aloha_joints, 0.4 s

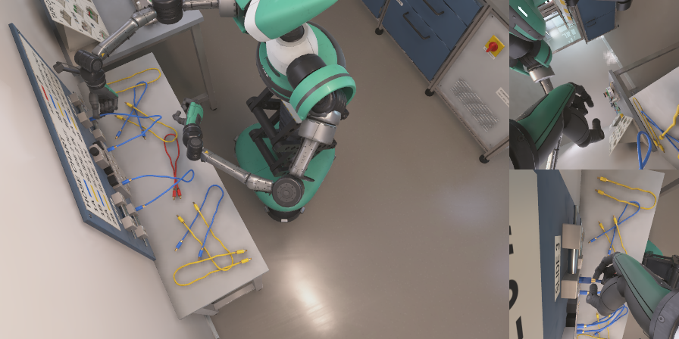R joints 97 30 -82 58 -88 84 -30, 675 -149 1046, 45 65 -61, -30 -53 -79, 2, tips 18 35 106, 19 59 107, 7 44 68, -10 41 60, -22 40 56. L joints 59 36 -68 101 -49 51 27, 414 -102 984, 36 -89 -29, 93 38 -1, 14, tips 17 -26 107, 18 -67 108, 6 -44 74, -10 -40 66, -22 -39 59. Torso joints 269. Base. Camera 498 672 2209, -15 -33 -93, -88 48 -2
[1.026, 0.629, -1.183, 1.763, -0.861, 0.883, 0.473, 0.15, 0.017, -0.026, 0.107, 0.018, -0.067, 0.108, 0.006, -0.044, 0.074, -0.010, -0.040, 0.066, -0.022, -0.039, 0.059, 1.702, 0.518, -1.430, 1.014, -1.537, 1.463, -0.515, 0.02, 0.018, 0.035, 0.106, 0.019, 0.059, 0.107, 0.007, 0.044, 0.068, -0.010, 0.041, 0.060, -0.022, 0.040, 0.056, 0.269, 0.000, 0.000, 0.000]

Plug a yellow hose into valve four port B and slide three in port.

[1.026, 0.630, -1.184, 1.766, -0.862, 0.881, 0.475, 0.15, 0.017, -0.027, 0.107, 0.018, -0.067, 0.108, 0.006, -0.044, 0.074, -0.010, -0.041, 0.067, -0.021, -0.039, 0.059, 1.715, 0.613, -1.419, 1.155, -1.529, 1.486, -0.464, 0.11, 0.018, 0.029, 0.106, 0.018, 0.065, 0.108, 0.007, 0.043, 0.075, -0.010, 0.041, 0.065, -0.021, 0.040, 0.059, 0.269, 0.000, 0.000, 0.000]
